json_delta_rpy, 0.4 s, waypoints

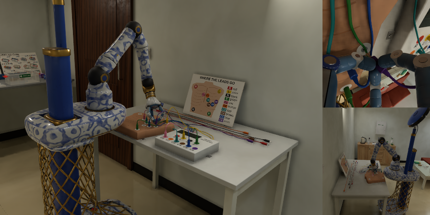R 340 -158 79, -22 -55 -81, -32 -74 59, 8, tips 0 -10 131, 12 5 133, -12 5 133. Base. Camera -760 -1255 614, 69 67 -28, 70 -71 3

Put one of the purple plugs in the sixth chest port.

{"arm": {"position": {"x": 2.7, "y": 0.1, "z": -8.4}, "rotation": {"roll": -0.1, "pitch": 0.0, "yaw": 0.0}, "grip": 0.00, "thumb": {"thumb_x": 0.0, "thumb_y": 0.4, "thumb_z": -0.4}, "index": {"index_x": -6.6, "index_y": -1.3, "index_z": -3.6}, "middle": {"middle_x": 6.2, "middle_y": -2.2, "middle_z": -3.6}}}
